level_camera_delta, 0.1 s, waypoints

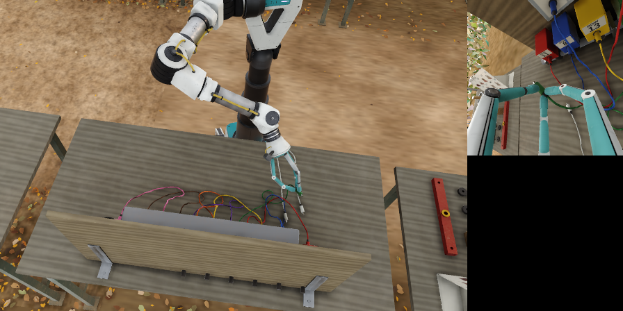R 289 1193 609, 45 65 -61, -39 76 52, 11, tips 0 -20 200, 7 2 196, -8 2 198. Base. Camera 1426, 5 85 53, 100 -5 0

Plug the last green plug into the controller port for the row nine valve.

R440490480505540503498t500500500i487498495m514499495 B500500500
